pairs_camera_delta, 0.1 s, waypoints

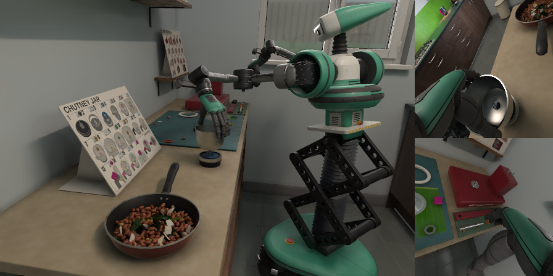R 276 -352 1729, -3 95 32, -56 -28 78, 96, tips 15 -12 123, 21 106 124, 4 106 125, -13 107 122, -28 104 102. L 10 -24 1061, -2 95 32, -57 -27 78, 96, tips 16 16 120, 21 -107 122, 4 -104 126, -12 -101 123, -28 -103 103. Base. Camera 1244, 3 -95 -32

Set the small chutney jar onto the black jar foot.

R: position x=+1 y=+0 z=+0 | L: position x=+1 y=+2 z=+1 rotation rx=-0.4 ry=-0.2 rz=+1.0 grip=-4 thumb thumb_x=-2 thumb_y=-22 thumb_z=+4 index index_x=-2 index_y=+17 index_z=+4 middle middle_x=+1 middle_y=+16 middle_z=+1 ring ring_x=+0 ring_y=+4 ring_z=+0 little little_x=+0 little_y=+0 little_z=+0 | base forward=+0 left=+0 turn_left=+0.0
